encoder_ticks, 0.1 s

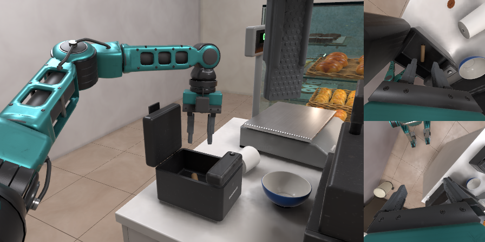R joints 155 1 -114 66 -24 103 -122, 346 20 417, 0 0 -100, 0 100 0, 94. L joints -33 115 25 72 118 -93 -112, 412 527 164, -9 -9 -99, 96 -28 -6, 39. Torso joints 202. Camera 220 -125 472, 20 91 -36, 97 -23 -3
3808,2063,748,2797,1773,3220,655,94,1677,3359,2336,2869,3387,991,774,39,202

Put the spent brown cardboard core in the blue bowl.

3808,2063,748,2796,1774,3220,655,94,1677,3345,2329,2889,3374,1009,783,39,202
